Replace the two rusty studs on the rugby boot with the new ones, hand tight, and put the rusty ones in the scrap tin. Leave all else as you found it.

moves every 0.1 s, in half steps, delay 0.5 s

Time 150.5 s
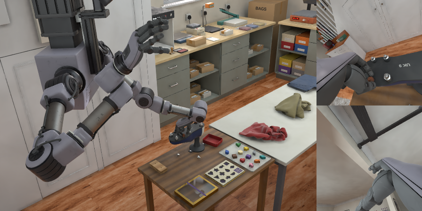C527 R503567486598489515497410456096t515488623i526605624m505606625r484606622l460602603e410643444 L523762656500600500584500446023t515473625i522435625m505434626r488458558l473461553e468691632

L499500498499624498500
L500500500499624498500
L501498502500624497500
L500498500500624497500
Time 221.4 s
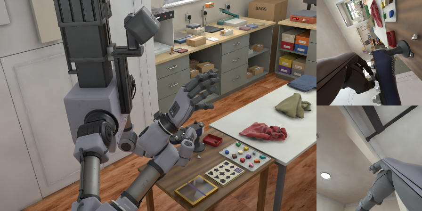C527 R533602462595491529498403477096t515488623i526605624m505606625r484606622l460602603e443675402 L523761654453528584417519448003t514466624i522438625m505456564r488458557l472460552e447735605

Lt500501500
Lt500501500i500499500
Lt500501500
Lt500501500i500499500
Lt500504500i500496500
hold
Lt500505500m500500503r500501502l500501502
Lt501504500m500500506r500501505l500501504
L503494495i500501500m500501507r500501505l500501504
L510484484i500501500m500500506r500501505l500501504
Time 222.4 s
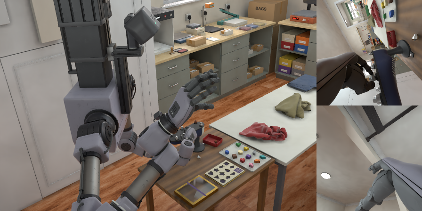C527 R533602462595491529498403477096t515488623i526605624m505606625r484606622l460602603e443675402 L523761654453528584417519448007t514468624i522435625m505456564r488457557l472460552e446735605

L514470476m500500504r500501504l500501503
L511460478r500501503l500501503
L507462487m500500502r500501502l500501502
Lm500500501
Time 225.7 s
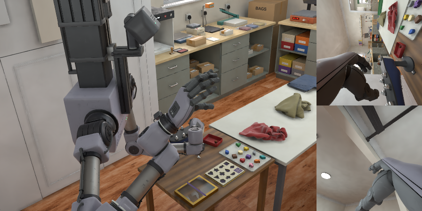C527 R533602462595491529497403477096t515488623i526605624m505606625r484606622l460602603e443675402 L533747643456557569432529432053t516486624i524420626m505417625r489460566l473462559e458735596

Lt500494499i500505499m500502499r500500499l500500499 B486513500
Lt500499500i500501500m500502500r500500501l500500501 B475525500
Lt500498500i500501500m500501500r500500501l500500501 B466534500
Lt500501500i500498500m500501500 B460541500
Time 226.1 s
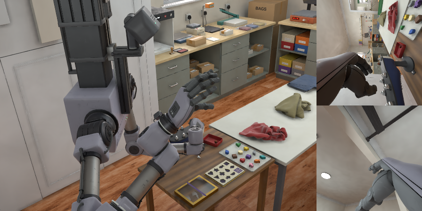C527 R533602462595491529498403477096t515488623i526605624m505606625r484606622l460602603e443675402 L533747643456557569432529433035t515479625i523429626m505428625r489460566l473462559e457735596

Lm500501500 B458542500
Ll500500499 B460540500
B465534501
B474526501
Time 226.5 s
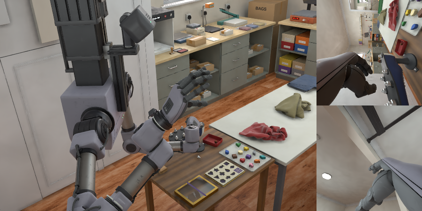C527 R526602471595491530498403477096t515488623i526605624m505606625r484606622l460602603e435675412 L525747652456557569432529433031t515476624i522431625m505429625r489460566l473462560e450735606

B485515500
hold
hold
hold
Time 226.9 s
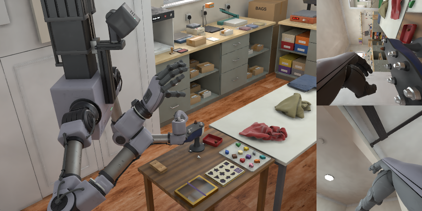C527 R509602492595491529498403477096t515488623i526605624m505606625r484606622l460602603e421674430 L508747673456557569432529433031t515476624i523430625m505430625r489460567l473462559e435735625

hold
hold
hold
hold
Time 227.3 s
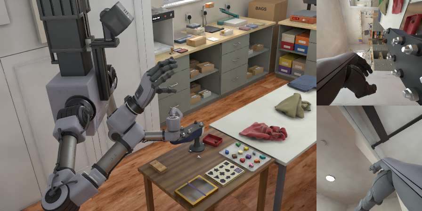C527 R508602494595491529498403477096t515488623i526605624m505606625r484606622l460602603e417674434 L507747675456557569432529433031t515476624i523430625m505430625r489460567l473462559e431735629

L503502497495498494500
L506504495489494486500
L512506490480488475500
L517508483472482466500
L524510475466476458500
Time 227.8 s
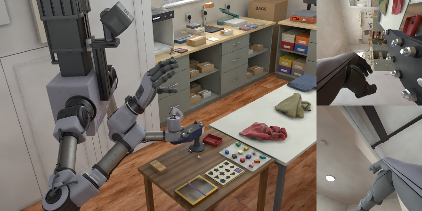C527 R508602494595491529498403477096t515488623i526605624m505606625r484606622l460602603e418675434 L507747675456557569432529433031t515476624i523430625m505430625r489460567l473462559e432735629

L529510472461472455500
L530506468461472455500
L532502466460472457500
L528500465463474463500
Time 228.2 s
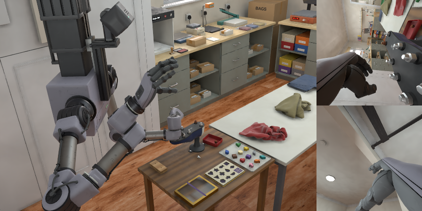C527 R507602494595491529498403477096t515488623i526605624m505606625r484606622l460602603e417675434 L509749673461572557443530424031t515476624i523430625m505430625r489460567l473462559e434735628

L528498467468476470500
L523498471473480476500
L520496474476484480500
L513496481483488485500
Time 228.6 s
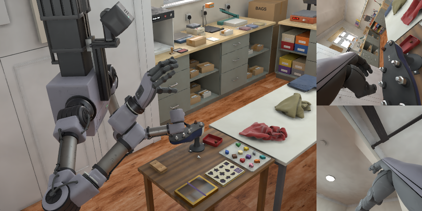C527 R507602494595491529498403477096t515488623i526605624m505606625r484606622l460602603e417675434 L516752665480594528468520407031t515476624i523430625m505430625r489460567l473462559e440734627

L510498487490492490500
L505498493495496497500
hold
hold
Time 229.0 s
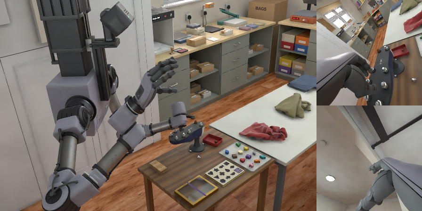C527 R508602494595491529498403477096t515488623i526605624m505606625r484606622l460602603e417675434 L521751658494600507484506402031t515476624i523430625m505430625r489460567l473462559e444733626

hold
hold
hold
hold
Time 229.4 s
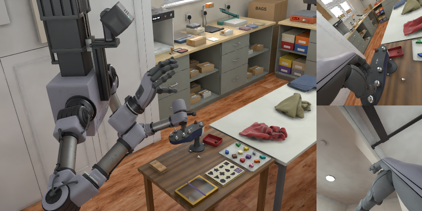C527 R507602494595491529498403477096t515488623i526605624m505606625r484606622l460602603e417675434 L523751656500600500489500401031t515476624i523430625m505430625r489460567l473462559e445733626

L498516501500486500500t500497500i500503500m500502500
L497534503500472500500t500496500i500502500m500501500r500500499
L498542501500466500500t500500501i500501500
L500542500500466500500t500499500i500501500
L500532500500472500500t501495499i500503500m500503500r500500499l500500499
L500522500500480500500t500498499i500499500m500499500r500500501l500500501
L498512501500488500500t500501500i500499500m500501500r500500501l500500501
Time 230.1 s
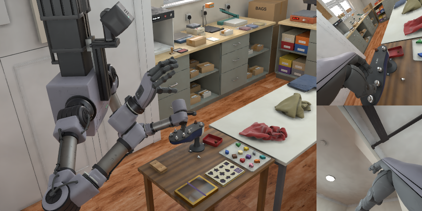C527 R507602494595491529498403477096t515488623i526605624m505606625r484606622l460602603e417675434 L523753656500600500495500400029t515475624i522431625m505431625r489460566l473462559e446733626

Li500499500
hold
hold
Lt500497500i500503500m500502500
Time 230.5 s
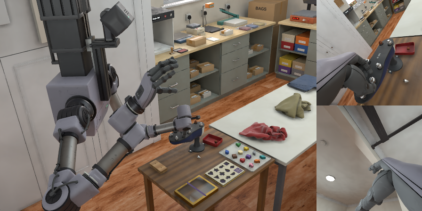C527 R507602494595491529498403477096t515488623i526605624m505606625r484606622l460602603e417675434 L523761656500600500519500402023t515471624i522433625m505433625r489460565l473462559e448732625

Lt500496500i500504500m500504500
Lt500496500i500505500
Lt500496500i500505500m500504500
Li500505500m500504500
Lt500501500i500505500m500504500
Lt500502500i500505500m500504500
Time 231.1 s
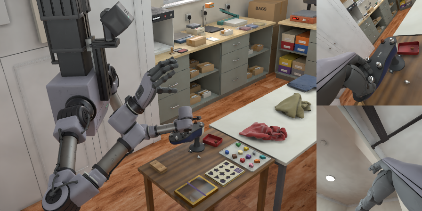C527 R507602494595491529498403477096t515488623i526605624m505606625r484606622l460602603e417675434 L522762656500600500521500402023t515472624i522434625m505434625r489460566l473462560e449732626

Li500501500m500504500
Lm500504500
Li500499499m500504500
Lt500497499i500503499m500501499
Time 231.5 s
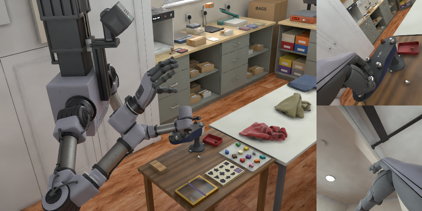C527 R507602494595491529498403477096t515488623i526605624m505606625r484606622l460602603e417675434 L523762656500600500521500402015t515470624i522440625m505440625r489460566l473462560e449732626

Lt501491498i500506499m500502498r500500498l500500498
L502500499m500502498r500500497
Lt501491498i500506498m500504498r500500497l500500497
L502500499500518500500t501490497i499507497m500505498r500500497
L502500499500546500500t501489497r500500497l500500498
L502500499499576498500r500500497l500500498
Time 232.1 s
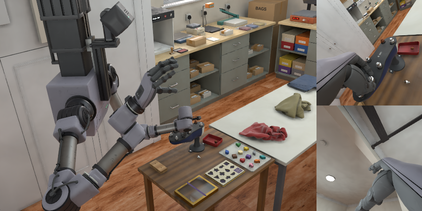C527 R507602494595491529498403477096t515488623i526605624m505606625r484606622l460602603e417675434 L522762656500600500521500402012t515470624i521441625m505443625r489460566l473462560e449732626

L500500497499594498500r500500497l500500498
L500500497499606498500i499508498r500499497l500500498
L500500497502610499500t502488496i499509497m500506497r500499497l500499498
L500500497502612499500t502486496i499510497l500499498
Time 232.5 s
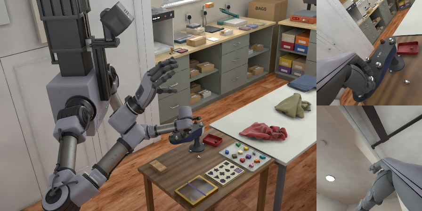C527 R507602494595491529498403477096t515488623i526605624m505606625r484606622l460602603e418675434 L523762656499600500506500400011t515469624i521442625m505444624r489460562l473462557e445733626

L499500498499608498500i499510496m500507497r500499498l500499498
L499500498497610500500l500499498
L497500497498610501500r500499499
L497502497500610500500
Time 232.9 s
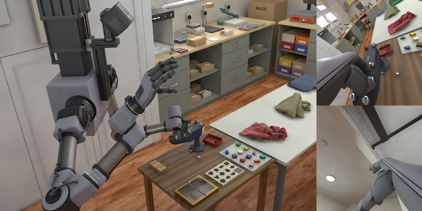C527 R508602494595491530498403477096t515488623i526605624m505606625r484606622l460602603e418675434 L523762656500600500446500416010t515468624i521442626m505444625r488459558l473462554e429735634

L496502498498610501500
L497502500498610501500
L496502501498608501500
L496502501498608501500
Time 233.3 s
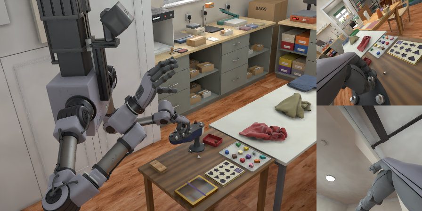C527 R508602494595491530498403477096t515488623i526605624m505606625r484606622l460602603e418675434 L523762656500600501401500488010t515468624i521442625m505444625r488458556l472461552e419729660

L497502503498610504500
L497502503498610504500
L497502503498612501500
L497502503498606501500
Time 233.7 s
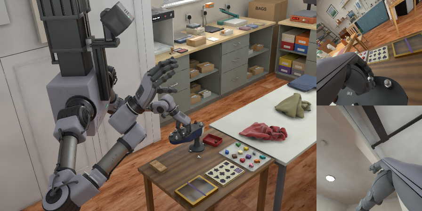C527 R508602494595491529498403477096t515488623i526605624m505606625r484606622l460602603e417675434 L523762656501600501421500562010t515468624i521442625m505444625r488458556l472461551e424714685

L497500503501594502500
L497500503501564502500
L497498503501532502500
L497496503
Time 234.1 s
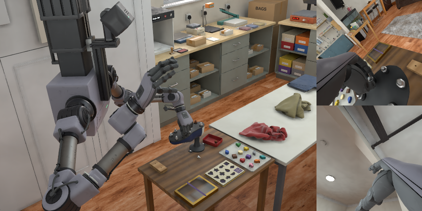C527 R508602494595491529497403477096t515488623i526605624m505606625r484606622l460602603e417675434 L523762656501600500478500598010t515468624i521442625m505444625r488458556l472461551e442714682

hold
hold
L498496504
hold
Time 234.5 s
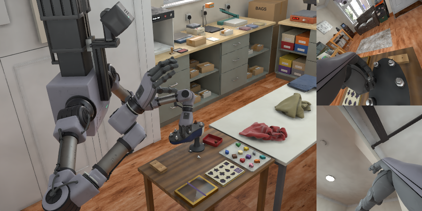C527 R508602494595491529497403477096t515488623i526605624m505606625r484606622l460602603e417675434 L522762656501600499536500593010t515468624i521442625m505444625r488458556l472461551e455717672

hold
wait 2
L497498503t501492498i500505498m500503499
L497502503501496502500t501500500i500501500m500501500
L500502503501494502500t500501500i500499500m500499500
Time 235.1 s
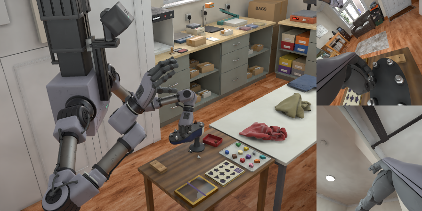C527 R508602494595491529498403477096t515488623i526605624m505606625r484606622l460602603e417675434 L522762656500600499537500593010t515468624i521442625m505444625r488458556l472461551e455717671

L498502501500492500500i500499500
L497500503502492499500t500501500i500499500m500499500
L497500503502488499500i500499500m500499500
L500500503500462500500t500505500i500495500m500495500
L500502500500430500500t500504500i501494500m500491499r500501505l500501504
L498500501500402500500t500502500
